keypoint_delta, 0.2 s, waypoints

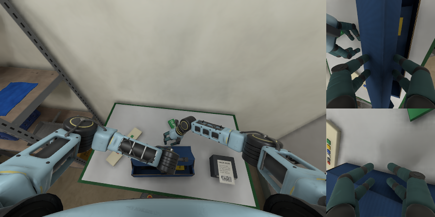R 36 750 300, -42 90 -6, 91 42 1, 26, tips 19 -21 131, 19 21 131, -19 21 131, -19 -21 131. L 15 666 170, -1 96 28, 1 28 -96, 47, tips 19 33 131, 19 -30 131, -19 -30 131, -19 33 131. Base. Head 0 53. Camera 817, 0 80 60, 100 0 0

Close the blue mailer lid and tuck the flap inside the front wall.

R500500501504502500496499499t500500500i500500500m500501500r500500500 L501536461500497546500467543t500499500i500498500m500499500 B500500500 E500499
